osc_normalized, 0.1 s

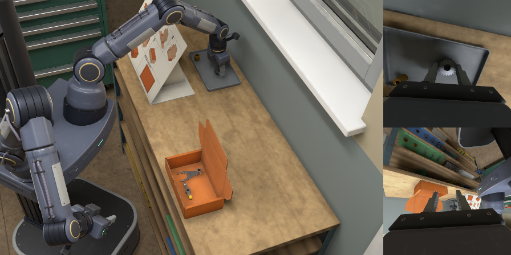R 410 -228 998, -2 71 -71, -100 0 2, 44. L 362 664 846, 7 9 -99, 81 -59 0, 44. Base. Camera 942 -772 2210, -29 60 -75, 88 47 3

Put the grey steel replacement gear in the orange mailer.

[0.000, 0.000, 0.000, 0.000, 0.000, 0.000, 0.20, 0.038, -0.049, 0.107, 0.000, 0.000, 0.000, 0.38, 0.000, 0.000, 0.000]
